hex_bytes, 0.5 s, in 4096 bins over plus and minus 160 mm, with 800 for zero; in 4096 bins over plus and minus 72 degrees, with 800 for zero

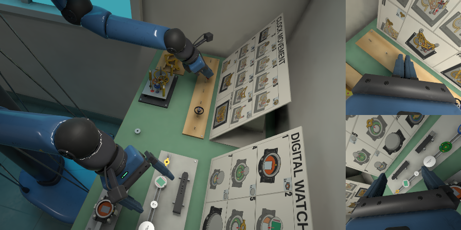R -19 534 164, 61 77 -18, -67 39 -63, 94. L 173 599 644, 65 74 17, 25 0 -97, 7. Base. Camera 1520, 4 81 59, 100 -5 0

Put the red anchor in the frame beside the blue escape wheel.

80080080080080080000091080868B800800800FEC800800800
